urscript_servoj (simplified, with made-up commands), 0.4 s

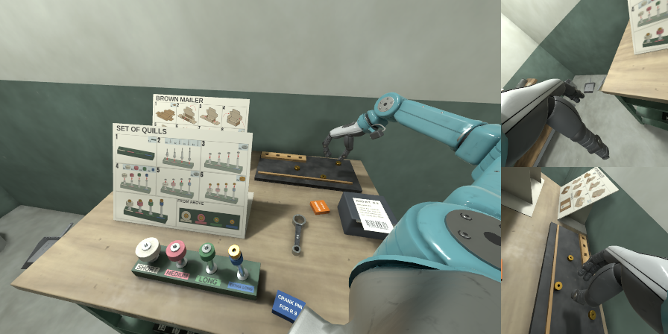R joints 102 110 -91 79 111 -59 -37, 337 -685 940, 0 1 -100, 100 1 0, 29, tips 15 24 124, 24 69 125, 7 69 125. L joints 63 41 -30 122 46 -109 45, 516 236 1001, 0 0 -100, -100 0 0, 96, tips 15 12 123, 21 -106 124, 4 -106 125. Torso joints 240. Base. Head -46 36. Camera 157 -62 1310, 56 -58 -59, -72 -70 0
right: servoj([1.7792, 1.9223, -1.5918, 1.3784, 1.9447, -1.0357, -0.6543])
right: rq_move(177)
right: set_thumb([0.015, 0.024, 0.124])
right: set_index([0.024, 0.069, 0.125])
right: set_middle([0.007, 0.069, 0.125])
left: servoj([1.1077, 0.7127, -0.5201, 2.1369, 0.8042, -1.9007, 0.7866])
left: rq_move(0)
left: set_thumb([0.015, 0.012, 0.123])
left: set_index([0.021, -0.106, 0.124])
left: set_middle([0.004, -0.106, 0.125])
set_torso([0.240])
set_base([0.000, 0.000, 0.0000])
set_head([-0.7987, 0.6347])

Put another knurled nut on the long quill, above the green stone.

right: servoj([1.7589, 1.7294, -1.7268, 0.9400, 2.0488, -0.9055, -0.6658])
right: set_index([0.024, 0.068, 0.125])
right: set_middle([0.007, 0.068, 0.125])
set_base([0.000, 0.000, 0.0001])
set_head([-0.7963, 0.6352])
